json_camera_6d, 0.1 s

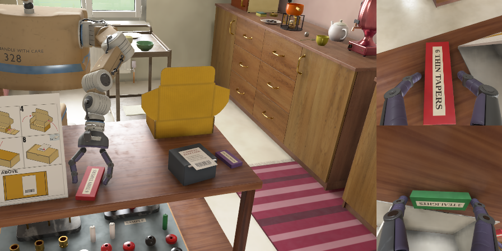R -641 104 1234, 15 98 12, 84 -19 51, 126, tips 0 -74 146, 0 74 147. L -298 164 1162, -5 99 -15, -100 -5 -4, 74, tips 0 46 146, 0 -45 146. Base. Camera 1497, 6 -89 -44
{"right": {"position": [-0.641, 0.104, 1.234], "rotation": [-0.522, -0.024, 0.852, 0.840, -0.190, 0.509], "gripper": 0.126, "thumb": [0.000, -0.074, 0.146], "index": [0.000, 0.074, 0.147]}, "left": {"position": [-0.298, 0.164, 1.162], "rotation": [0.045, -0.144, -0.989, -0.998, -0.052, -0.038], "gripper": 0.074, "thumb": [0.000, 0.046, 0.146], "index": [0.000, -0.045, 0.146]}, "base": [0.000, 0.000, 0.000]}

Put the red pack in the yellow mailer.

{"right": {"position": [-0.642, 0.104, 1.234], "rotation": [-0.522, -0.025, 0.853, 0.840, -0.190, 0.509], "gripper": 0.122, "thumb": [0.000, -0.069, 0.146], "index": [0.000, 0.069, 0.147]}, "left": {"position": [-0.298, 0.165, 1.162], "rotation": [0.045, -0.144, -0.989, -0.998, -0.052, -0.038], "gripper": 0.065, "thumb": [0.000, 0.041, 0.146], "index": [0.000, -0.040, 0.146]}, "base": [0.000, 0.000, 0.000]}
